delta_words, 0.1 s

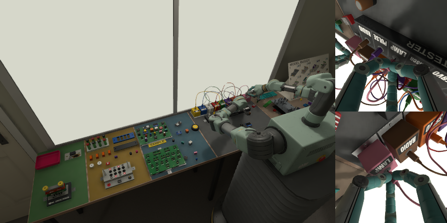R 656 1024 1343, -50 69 52, -56 -72 41, 5, tips 0 -8 144, 11 4 145, -11 4 145. L 531 1044 1198, 23 72 66, -33 70 -64, 3, tips 0 5 142, 11 -3 146, -11 -3 145. Base. Camera 1099, -1 67 74, 100 2 0

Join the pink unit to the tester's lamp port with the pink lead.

R down 9 tipaway 0 open 7t500508496i469490476m531490477 L left 1 down 8 tipaway 0 open 3t500491495i478510486m522510486 B500500500
